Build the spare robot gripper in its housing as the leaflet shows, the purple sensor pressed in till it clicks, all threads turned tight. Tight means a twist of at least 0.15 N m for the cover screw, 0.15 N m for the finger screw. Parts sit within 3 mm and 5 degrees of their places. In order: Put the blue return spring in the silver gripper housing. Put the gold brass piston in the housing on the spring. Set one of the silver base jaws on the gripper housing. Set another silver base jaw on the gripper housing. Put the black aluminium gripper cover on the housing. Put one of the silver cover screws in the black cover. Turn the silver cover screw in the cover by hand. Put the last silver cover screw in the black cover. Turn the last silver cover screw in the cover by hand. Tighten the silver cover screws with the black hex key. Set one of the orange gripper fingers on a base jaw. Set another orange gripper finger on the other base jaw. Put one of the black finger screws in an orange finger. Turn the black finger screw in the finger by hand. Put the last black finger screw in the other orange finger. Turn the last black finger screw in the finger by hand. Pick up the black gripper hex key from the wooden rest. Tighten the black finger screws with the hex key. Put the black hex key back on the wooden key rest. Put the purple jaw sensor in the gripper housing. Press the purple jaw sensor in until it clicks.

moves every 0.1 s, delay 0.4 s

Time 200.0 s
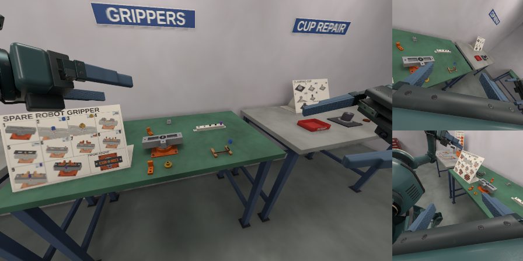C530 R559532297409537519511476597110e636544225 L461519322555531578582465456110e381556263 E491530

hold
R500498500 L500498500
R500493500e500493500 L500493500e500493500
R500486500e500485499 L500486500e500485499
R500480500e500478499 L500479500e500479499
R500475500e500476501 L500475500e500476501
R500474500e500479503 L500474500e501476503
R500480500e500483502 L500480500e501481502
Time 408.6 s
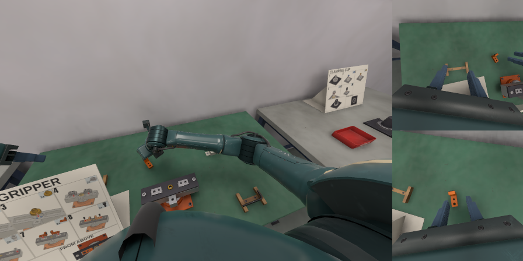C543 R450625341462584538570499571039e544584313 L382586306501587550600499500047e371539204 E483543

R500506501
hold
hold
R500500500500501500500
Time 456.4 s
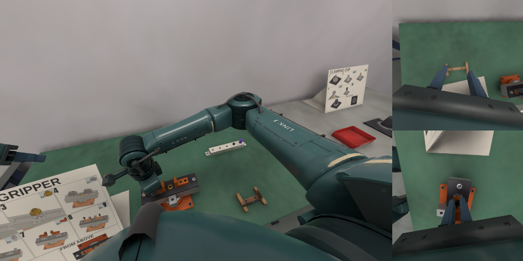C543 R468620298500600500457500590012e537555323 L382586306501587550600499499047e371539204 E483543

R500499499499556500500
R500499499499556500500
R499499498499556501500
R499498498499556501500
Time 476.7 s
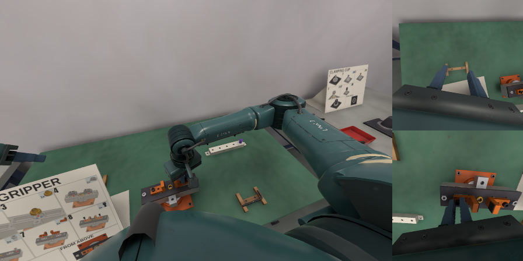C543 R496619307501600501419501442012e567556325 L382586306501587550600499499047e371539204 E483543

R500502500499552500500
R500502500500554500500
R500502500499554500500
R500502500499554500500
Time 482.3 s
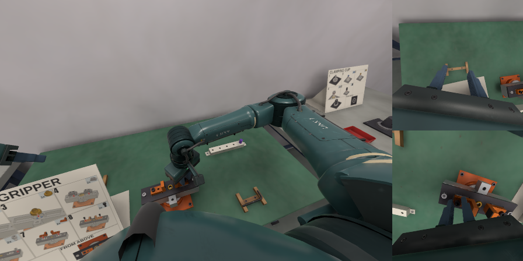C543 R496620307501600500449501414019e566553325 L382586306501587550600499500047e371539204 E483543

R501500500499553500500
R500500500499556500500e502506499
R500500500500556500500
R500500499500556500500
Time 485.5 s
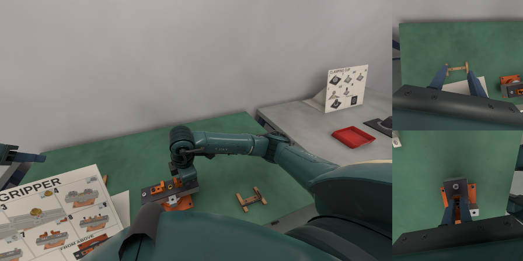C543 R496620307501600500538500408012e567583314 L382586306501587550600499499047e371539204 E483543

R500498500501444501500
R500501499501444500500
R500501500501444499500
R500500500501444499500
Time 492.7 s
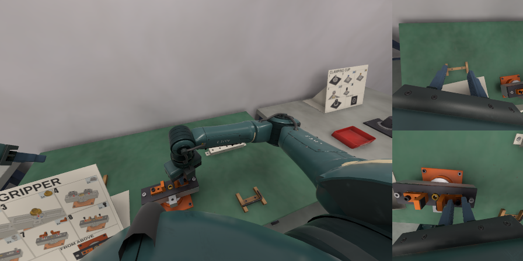C543 R496620307501600500575500566019e568570321 L382586306501587550600499500047e371539204 E483543

R500500500500444500500
R500500500501444500500
R500500500501444500500
R500499500500444500500
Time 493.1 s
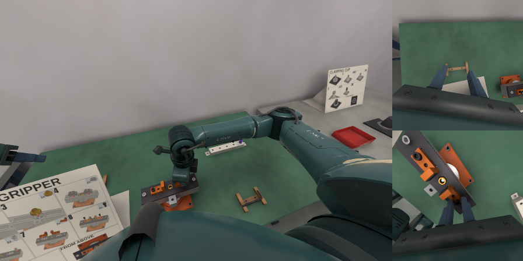C543 R496620307501600500491500600019e568564323 L382586306501587550600499500047e371539204 E483543

R501500500500444500500
R500500500500444500500
R500500500501444500500
R500500500501444500500
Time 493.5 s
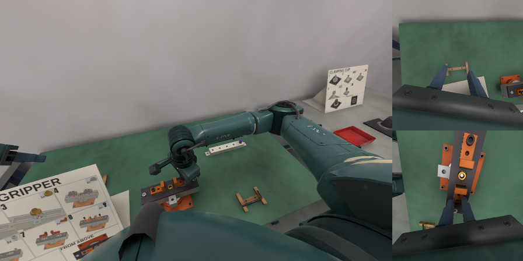C543 R496620307501600500420501560019e567560324 L382586306501587550600499499047e371539204 E483543

R500500499500444500500
R500500500500444500500
R500500500501444500500
R500500500501444500500
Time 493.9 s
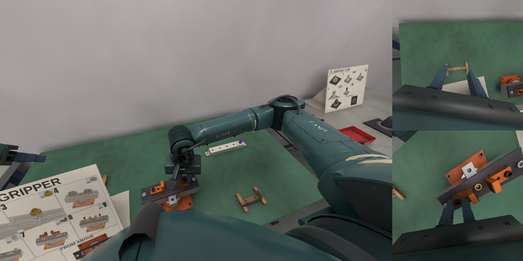C543 R496620307501600501402501481019e567556325 L382586306501587550600499499047e371539204 E483543

R500500500500444499500
R500500500500452499481
R500500500500490500500
R500500500500532500500
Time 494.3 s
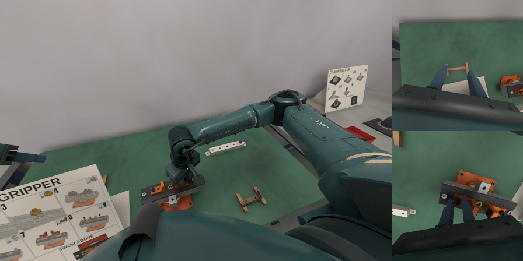C543 R496620307500600501448501415019e566553326 L382586306501587550600499499047e371539204 E483543

R500500500500552500500
R500500500500556500500
R500500500500556501500e502505499
R500500500499556501500
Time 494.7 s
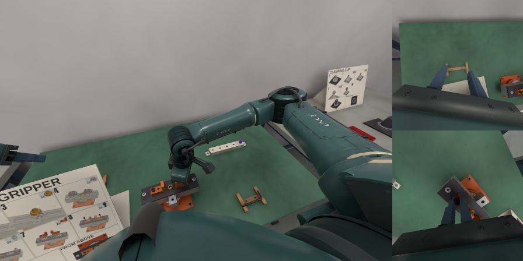C543 R496620307501600500463501407012e566552326 L382586306501587550600499499047e371539204 E483543

R500500500499556500500
R500500500499556500500
R500499500500556500500
R500499500500556500500
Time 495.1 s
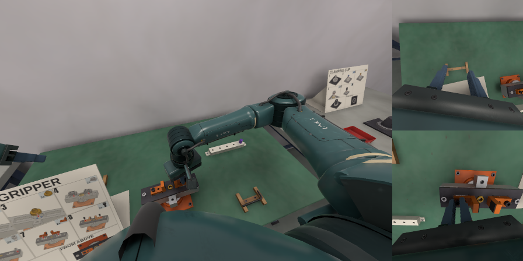C543 R496620307501600501407501464012e566555325 L382586306501587550600499499047e371539204 E483543

R500499500499556501500
R500499500499556501500
R500499500500556500500
R500499500500556500500
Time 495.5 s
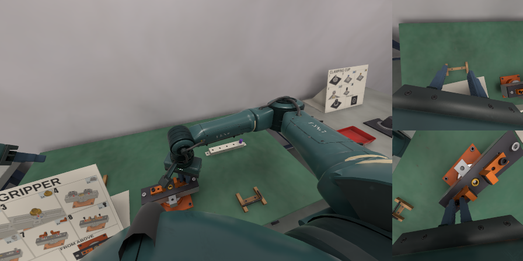C543 R496620307502600500407501536012e567558324 L382586306501587550600499499047e371539204 E483543

R499499499500556500500e501507498
R500499500499556500500
R499499500499556500500
R500499500499556500500
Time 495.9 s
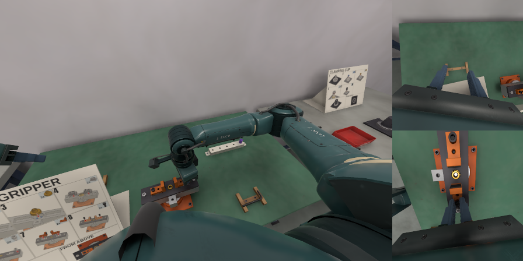C543 R496620307501600500464501593012e568563323 L382586306501587550600499499047e371539204 E483543

R500499500500556500500
R500499500500556500500
R499499500500556501500
R499499500499556501500
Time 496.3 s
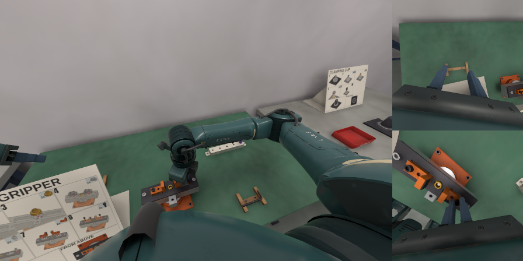C543 R496620307501600499554500584012e568568321 L382586306501587550600499499047e371539204 E483543

R499498500499556501500
R500498500499556500500e499509496
R500498500499556500500
R500498500500556500500
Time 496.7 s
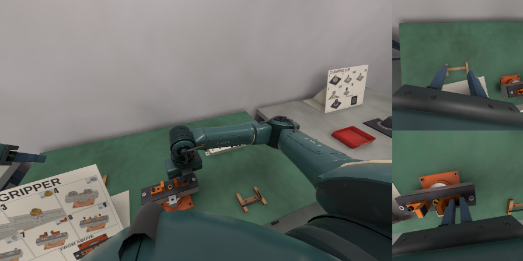C543 R496620307500600500596500527012e568572320 L382586306501587550600499499047e371539204 E483543

R500498500500556500500
R500498501499552500500
R500498501499533500500
R500498501500512500500
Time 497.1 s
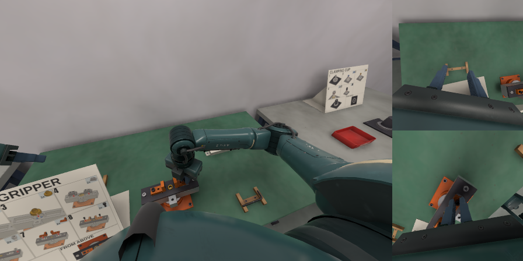C543 R496620307500600500585500447012e568577318 L382586306501587550600499499047e371539204 E483543

hold
hold
R500498500501477500510
R500498500501454500507
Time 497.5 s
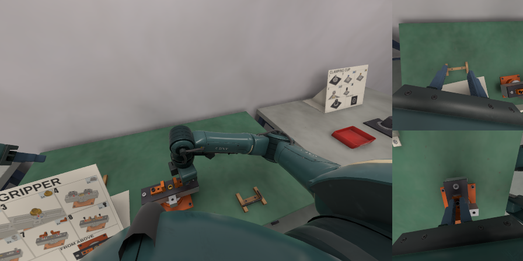C543 R496620307501600500539500408012e567582315 L382586306501587550600499500047e371539204 E483543

R500499500501444500500
R500501500501443500500
R500501500500444500500
R500500499500444500500
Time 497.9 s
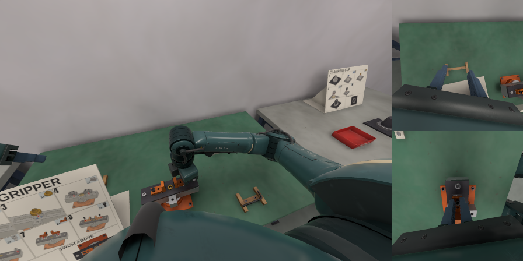C543 R496620307501600501558500419017e567582315 L382586306501587550600499499047e371539204 E483543

R500500499501444500500
R500500499501444500500
R501500500500444500500
R500500500500444500500
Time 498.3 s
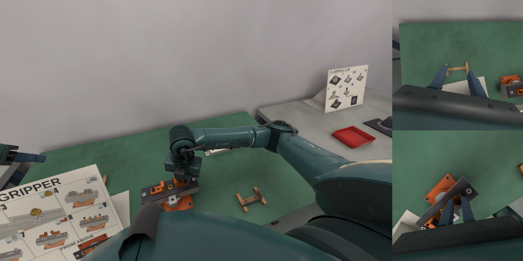C543 R496620307500600500599500489019e568575318 L382586306501587550600499499047e371539204 E483543

R500500500501444500500
R500500500501444500500
R500500500500444500500
R500500500500445500500
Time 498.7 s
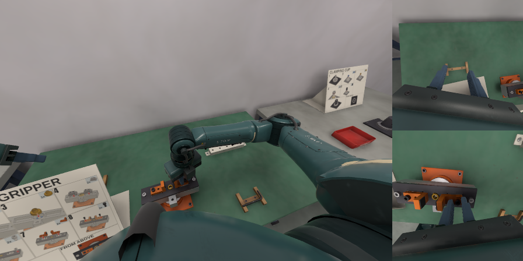C543 R496620307501600500575500566019e568570321 L382586306501587550600499499047e371539204 E483543

R500500500501445500500
R500500500501444500500
R500500500500444500500
R500500500500444500500
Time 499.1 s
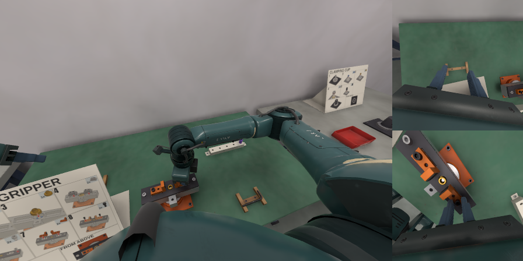C543 R496620307501600500491500600019e568564323 L382586306501587550600499500047e371539204 E483543

R501500500500444500500
R500499500501444500500
R500500500501444500500
R500500500500444500500
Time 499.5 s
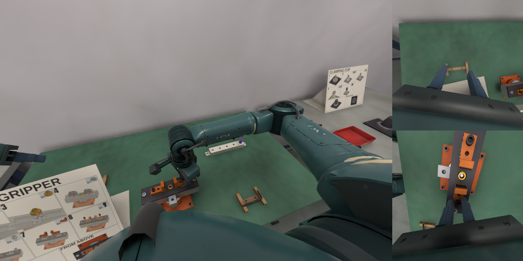C543 R496620307501600500420501560019e567560324 L382586306501587550600499499047e371539204 E483543

R500500500500444500500
R500500500501444500500
R500500499501444500500
R500500500501444500500
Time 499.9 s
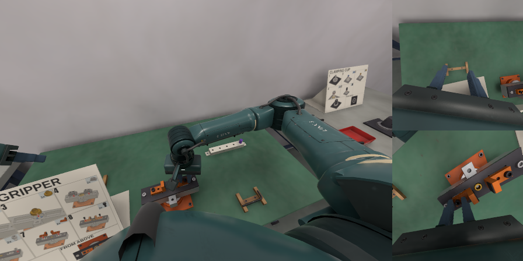C543 R496620307501600500402501481019e567556325 L382586306501587550600499500047e371539204 E483543

R500500500500444499500
R500500500500452499481
R500500500500490500500
R500500500500530500500
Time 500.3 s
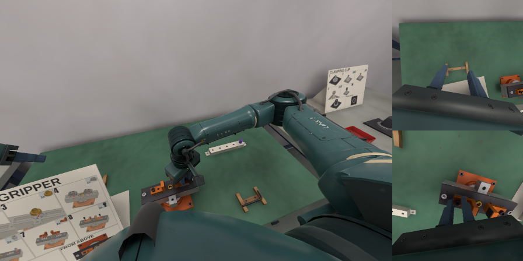C543 R496620307500600501448501415019e566553326 L382586306501587550600499499047e371539204 E483543

R500500500500549500500
R500500500500553500500e500506499
R500500500499554501500
R500500500499554501500
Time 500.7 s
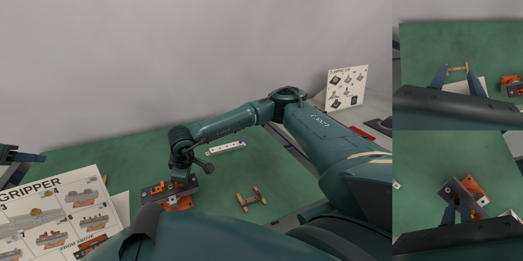C543 R496620307501600501464501407012e565552326 L382586306501587550600499499047e371539204 E483543

R500500500500554500500
R500500500500554500500
R500500500499553500500e501505499
R500500500499553500500
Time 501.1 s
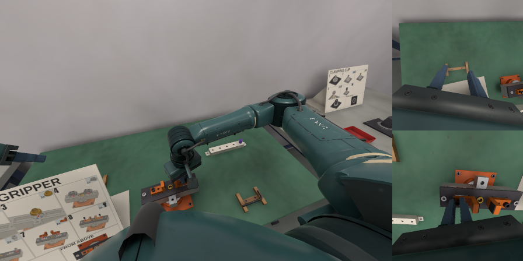C543 R496620307501600500408501461012e566555325 L382586306501587550600499499047e371539204 E483543

R500499500500554500500
R500499500500554500500
R500499500500553501500
R500499500499553501500
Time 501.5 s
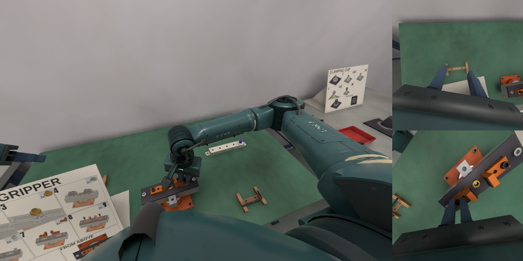C543 R496620307501600500408501538012e567558325 L382586306501587550600499500047e371539204 E483543

R500499500499554500500
R500499500499554500500
R499499500500553500500
R499499500500553500500
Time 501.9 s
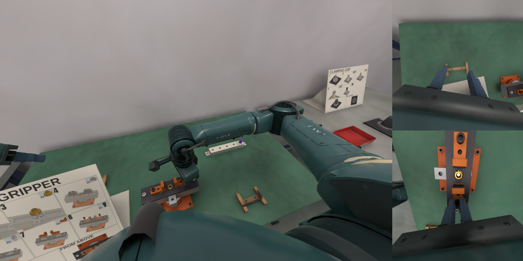C543 R496620307501600500454500589012e567561324 L382585306501587550600499499047e371539204 E483543

R500499500500554500500
R500499500499554500500
R500499500499554500500
R500499500500554500500e500507497
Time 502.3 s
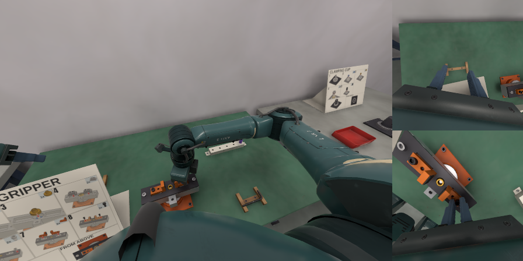C543 R496620307501600500540500591012e568567322 L382585306501587550600499499047e371539204 E483543

R500499500500553500500
R500499500499552500500
R500499500499543500500
R500500500500533500500
